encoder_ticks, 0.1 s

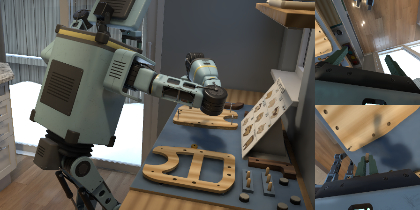R joints 85 64 -50 127 -89 109 44, 381 -309 144, 0 0 -100, 26 -97 0, 10. L joints 147 38 -95 108 122 -97 71, 404 154 313, 0 0 -100, 0 100 0, 110. Torso joints 450. Base. Camera -834 -1192 638, 70 63 -33, 68 -73 5
3018,2781,1474,3492,1032,3289,2545,10,3715,2477,966,3276,3431,943,2857,110,450,0,0,2048

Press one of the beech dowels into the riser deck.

3157,2671,1315,3425,1028,3252,2609,0,3717,2478,967,3277,3432,942,2857,110,450,0,0,2048
